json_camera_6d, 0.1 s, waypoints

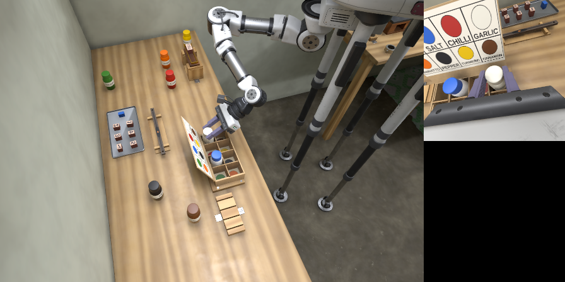R -15 -34 1066, -75 54 38, -29 -79 54, 35. Base. Camera 1755, 0 -57 -82
{"arm": {"position": [-0.015, -0.034, 1.066], "rotation": [-0.595, -0.293, -0.748, -0.294, -0.787, 0.542], "gripper": 0.035}, "base": [0.000, 0.000, 0.000]}

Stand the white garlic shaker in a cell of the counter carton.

{"arm": {"position": [-0.015, -0.028, 1.076], "rotation": [-0.596, -0.293, -0.748, -0.294, -0.787, 0.542], "gripper": 0.042}, "base": [0.000, 0.000, 0.000]}
